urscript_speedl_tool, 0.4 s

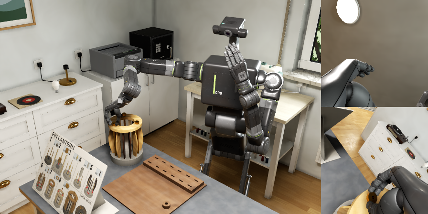R -242 805 1457, -1 100 -1, -94 0 33, 17, tips 14 30 124, 23 61 125, 6 63 125, -10 43 56, -22 41 51. L 328 431 1432, -34 -53 78, 21 76 61, 96, tips 15 12 123, 21 -106 124, 4 -106 125, -13 -107 122, -28 -104 102. Base. Camera 1885, 0 44 90, 100 0 0

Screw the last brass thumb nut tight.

speedl(in_tool([-0.002, 0.001, -0.001, -0.01, -0.01, 0.20]), a=5) # right
rq_move(201) # right
set_thumb([-0.004, -0.034, 0.007]) # right
set_index([0.002, 0.017, 0.004]) # right
set_middle([0.000, 0.021, 0.007]) # right
set_ring([0.000, 0.000, 0.000]) # right
set_little([0.000, 0.000, 0.000]) # right
speedl(in_tool([-0.001, 0.000, 0.001, 0.00, 0.00, 0.00]), a=5) # left
rq_move(0) # left
set_thumb([0.000, 0.000, 0.000]) # left
set_index([0.000, 0.000, 0.000]) # left
set_middle([0.000, 0.000, 0.000]) # left
set_ring([0.000, 0.000, 0.000]) # left
set_little([0.000, 0.000, 0.000]) # left
set_base([0.000, 0.000, 0.000])
